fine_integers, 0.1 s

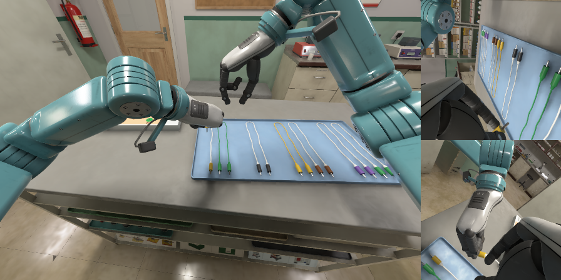R 530 -62 223, 1 -1 -100, 0 100 -1, 10, tips 15 29 124, 15 65 126, 7 43 74. L 525 8 146, 67 -1 -74, 1 100 0, 1, tips 15 -35 124, 16 -56 126, 6 -45 63. Base. Head 0 43. Camera 202 0 389, 73 0 -68, 0 -100 0
53030,-6199,22345,15,31363,-128,1042,1510,2883,12410,1510,6529,12574,667,4322,7403,52530,840,14579,119,24084,-79,71,1497,-3488,12411,1599,-5619,12553,646,-4498,6284,0,0,0,7,7512

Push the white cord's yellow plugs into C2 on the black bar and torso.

54756,-2884,22846,17,31189,9,1032,1436,2913,12416,1511,6534,12566,663,4328,7422,53834,351,16399,20,22251,-25,38,1612,-4502,12112,1786,-4673,12200,643,-4502,6277,5,9,0,30,7495
